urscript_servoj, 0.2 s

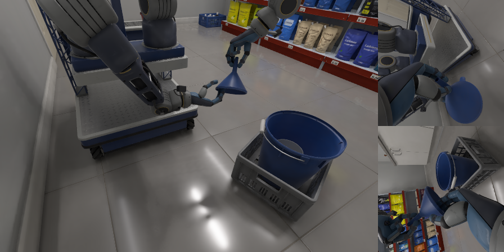R joints 3 80 30 118 -68 -65 123, 531 228 427, -19 85 49, 53 51 -68, 23, tips 13 23 104, 18 57 105, 3 60 105, -11 60 102. L joints 9 41 -38 112 31 77 133, 505 313 485, 27 -29 -92, 88 47 11, 10, tips 13 -28 104, 20 -49 105, 5 -51 105, -9 -36 47. Torso joints 105. Camera 1003 -139 735, -67 36 -65, 45 89 3
servoj([0.0585, 1.3903, 0.5232, 2.0602, -1.1903, -1.1371, 2.1422]) # right
rq_move(182) # right
set_thumb([0.013, 0.023, 0.104]) # right
set_index([0.018, 0.057, 0.105]) # right
set_middle([0.003, 0.060, 0.105]) # right
set_ring([-0.011, 0.060, 0.102]) # right
servoj([0.1535, 0.7101, -0.6609, 1.9469, 0.5390, 1.3440, 2.3286]) # left
rq_move(225) # left
set_thumb([0.013, -0.028, 0.104]) # left
set_index([0.020, -0.049, 0.105]) # left
set_middle([0.005, -0.051, 0.105]) # left
set_ring([-0.009, -0.036, 0.047]) # left
set_torso([0.105])

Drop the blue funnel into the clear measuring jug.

servoj([0.0590, 1.3898, 0.5223, 2.0609, -1.1902, -1.1369, 2.1416]) # right
rq_move(194) # right
set_thumb([0.013, 0.024, 0.104]) # right
set_index([0.018, 0.054, 0.105]) # right
set_middle([0.003, 0.056, 0.105]) # right
set_ring([-0.011, 0.056, 0.102]) # right
rq_move(255) # left
set_thumb([0.013, -0.037, 0.101]) # left
set_index([0.019, -0.044, 0.104]) # left
set_middle([0.005, -0.046, 0.103]) # left
